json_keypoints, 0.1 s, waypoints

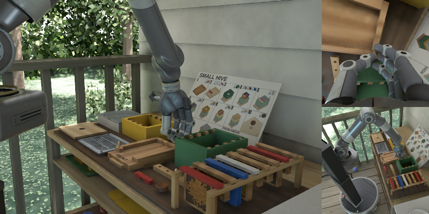R 522 -334 82, 15 -9 -98, 89 -43 18, 2, tips 0 -12 175, 30 5 176, 0 13 178, -30 1 175. Base. Camera -542 -611 445, 93 30 -23, 30 -95 0
{"arm": {"points": [503.8, -322.8, 200.5, 512.5, -329.0, 80.5, 531.7, -338.2, 84.3], "thumb": [0.0, -12.0, 174.6], "index": [30.3, 4.9, 175.8], "middle": [0.0, 12.8, 178.5], "ring": [-30.3, 0.7, 175.3]}, "base": [0.0, 0.0, 0.000]}

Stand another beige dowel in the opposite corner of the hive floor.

{"arm": {"points": [503.8, -322.8, 194.9, 513.3, -329.4, 75.0, 531.0, -338.0, 78.6], "thumb": [0.0, -10.0, 174.1], "index": [30.3, 5.2, 175.6], "middle": [0.0, 9.3, 177.5], "ring": [-30.3, 0.8, 175.2]}, "base": [0.2, 0.0, 0.000]}
